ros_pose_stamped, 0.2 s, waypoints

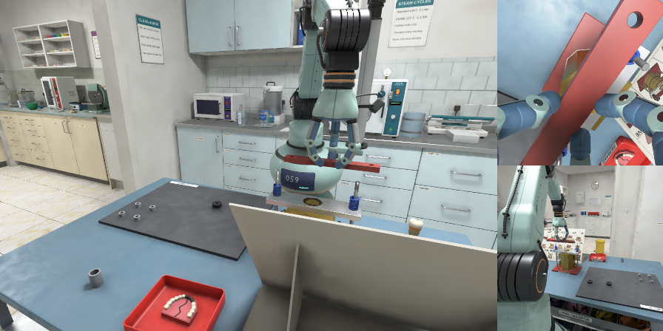R 523 168 1095, 1 0 -100, 100 2 1, 30, tips 0 -27 147, 19 11 146, -18 11 146. Base. Camera 1071 222 1262, -86 -39 -32, -41 91 0
pose: {position: {x: 0.5233, y: 0.1684, z: 1.0950}, orientation: {x: 0.699, y: 0.715, z: 0.004, w: 0.005}}
gripper: {position: 0.0304}
thumb: {thumb_x: 0.0000, thumb_y: -0.0266, thumb_z: 0.1467}
index: {index_x: 0.0188, index_y: 0.0111, index_z: 0.1456}
middle: {middle_x: -0.0183, middle_y: 0.0108, middle_z: 0.1459}
base: {forward: 0.0000, left: 0.0000, turn_left: 0.000}

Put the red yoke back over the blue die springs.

pose: {position: {x: 0.5539, y: 0.1494, z: 1.0900}, orientation: {x: 0.699, y: 0.715, z: 0.004, w: 0.005}}
gripper: {position: 0.0158}
thumb: {thumb_x: 0.0000, thumb_y: -0.0180, thumb_z: 0.1435}
index: {index_x: 0.0175, index_y: 0.0053, index_z: 0.1442}
middle: {middle_x: -0.0170, middle_y: 0.0050, middle_z: 0.1445}
base: {forward: -0.0001, left: 0.0001, turn_left: 0.000}
